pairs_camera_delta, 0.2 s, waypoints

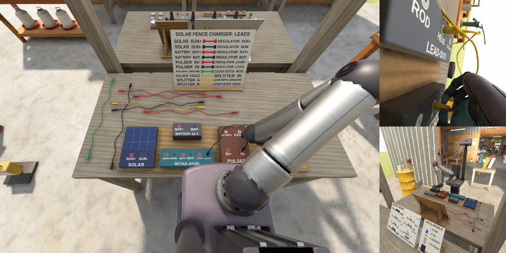R 447 133 751, 51 82 26, 76 -57 30, 3, tips 14 34 107, 18 58 109, 6 46 62, -10 43 56, -22 42 51. Base. Head 0 62. Camera 1642, 0 -47 -88

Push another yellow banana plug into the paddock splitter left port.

position x=+1 y=+0 z=-2 rotation rx=+0.0 ry=-0.4 rz=+0.2 grip=+14 thumb thumb_x=+1 thumb_y=-12 thumb_z=+1 index index_x=-2 index_y=+12 index_z=-2 middle middle_x=+0 middle_y=-1 middle_z=+5 ring ring_x=+0 ring_y=-2 ring_z=+3 little little_x=+1 little_y=-2 little_z=+4 | base forward=+0 left=+0 turn_left=+0.0
